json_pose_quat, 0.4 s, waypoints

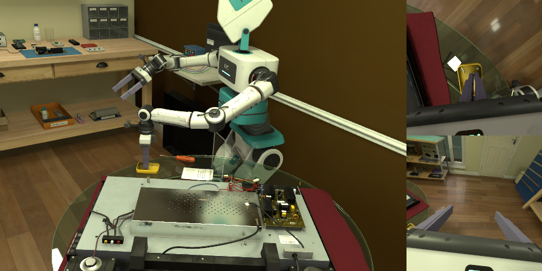R 648 -158 267, 81 11 -57, 13 -99 0, 128. L 585 160 21, 0 0 -100, -30 -95 0, 5. Base. Camera 923 1664 888, -34 -84 -42, -94 35 6
{"right": {"position": [0.648, -0.158, 0.267], "rotation": [0.031, -0.884, -0.059, -0.462], "gripper": 0.128}, "left": {"position": [0.585, 0.160, 0.021], "rotation": [0.002, 0.989, -0.150, 0.000], "gripper": 0.005}, "base": [0.000, 0.000, 0.000]}

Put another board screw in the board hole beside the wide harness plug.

{"left": {"position": [0.585, 0.162, 0.043], "rotation": [0.002, 0.989, -0.146, 0.005], "gripper": 0.000}}
